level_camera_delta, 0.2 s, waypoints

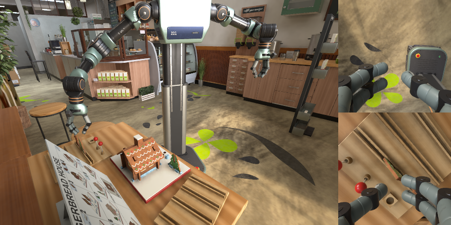R -453 413 702, -9 99 -10, -99 -10 -7, 18, tips 0 -18 146, 12 17 147, -12 17 147. L 526 213 977, 0 100 0, -96 0 -27, 17, tips 0 18 146, 12 -17 147, -12 -17 146. Base. Camera 546, -1 42 91, 100 2 0

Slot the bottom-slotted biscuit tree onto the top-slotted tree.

R495509500501502501500t500500500i500500500m500500500 L500500500500500500501t500501500i500500500m500500500 B500500500
